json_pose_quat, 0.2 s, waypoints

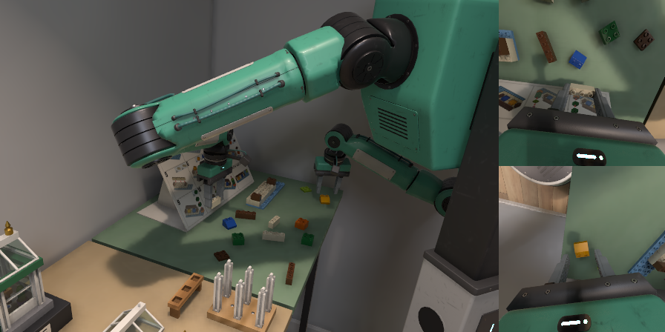R 457 -30 54, 19 -8 -98, 35 94 -1, 50. L 428 384 83, 0 0 -100, -61 79 0, 47. Base. Camera -521 694 608, 85 -37 -38, -37 -93 7
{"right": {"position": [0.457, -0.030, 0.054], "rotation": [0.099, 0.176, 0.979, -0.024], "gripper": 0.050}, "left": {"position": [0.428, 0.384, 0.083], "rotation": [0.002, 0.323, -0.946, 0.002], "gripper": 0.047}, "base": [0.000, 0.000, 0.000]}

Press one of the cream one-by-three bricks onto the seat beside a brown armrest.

{"left": {"position": [0.463, 0.325, 0.083], "rotation": [0.000, 0.342, -0.940, 0.001], "gripper": 0.037}}
